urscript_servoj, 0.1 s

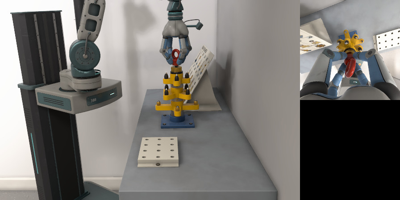R joints 25 -76 10 97 0 74 170, 438 213 272, 0 0 -100, -47 -88 0, 30, tips 0 -25 157, 25 0 157, 0 24 157, -24 0 157. Torso joints 574. Base. Camera 1111 -841 482, -59 76 -29, 80 60 -4
servoj([0.4320, -1.3270, 0.1667, 1.6855, 0.0013, 1.2927, 2.9590])
rq_move(208)
set_thumb([0.000, -0.025, 0.157])
set_index([0.025, 0.000, 0.157])
set_middle([0.000, 0.024, 0.157])
set_ring([-0.024, 0.000, 0.157])
set_torso([0.574])
set_base([0.000, 0.000, 0.0000])

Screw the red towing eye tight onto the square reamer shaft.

servoj([0.4292, -1.3239, 0.1661, 1.6892, 0.0007, 1.2892, 3.0093])
rq_move(198)
set_thumb([0.000, -0.029, 0.157])
set_index([0.029, 0.000, 0.157])
set_middle([0.000, 0.028, 0.157])
set_ring([-0.029, 0.000, 0.157])
set_base([0.000, 0.000, -0.0004])
